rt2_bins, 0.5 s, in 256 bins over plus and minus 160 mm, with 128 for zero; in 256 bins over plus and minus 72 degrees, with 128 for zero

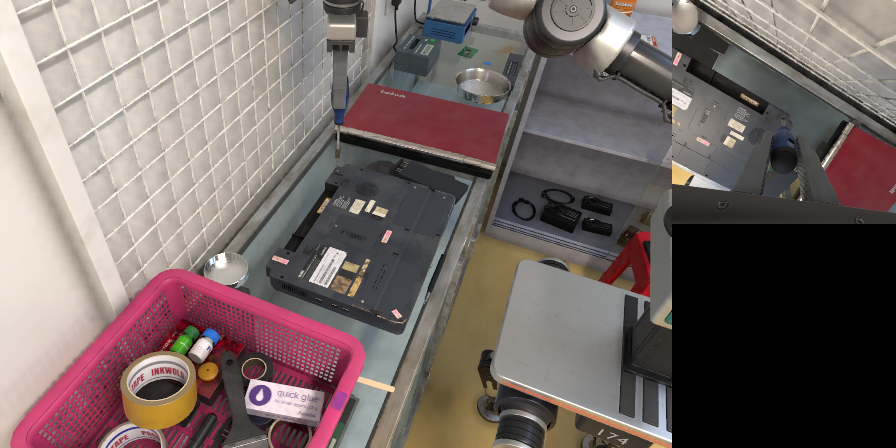R 700 5 214, -1 0 -100, 39 -92 0, 31. Camera 364 818 724, 27 -67 -69, -91 -41 3

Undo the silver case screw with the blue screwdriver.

0 128 128 120 128 128 157 254
